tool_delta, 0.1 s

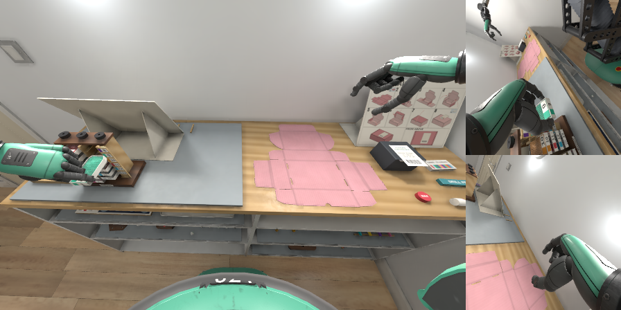R 345 200 374, -22 94 28, -60 -35 72, 35, tips 15 12 124, 15 81 125, 7 44 74, -10 40 66, -21 39 60. L -405 346 230, 1 94 33, -100 1 -1, 27, tips 15 -17 124, 15 -75 125, 7 -45 63, -10 -42 56, -22 -42 51. Base. Head 0 45. Camera 542, 0 74 68, 100 0 0

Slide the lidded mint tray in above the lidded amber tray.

R500500500500500500501t500500500i500500500m500500499r500500500l500500500 L494532516499500501485t501480496i502521495m500500500r500500500l501500500
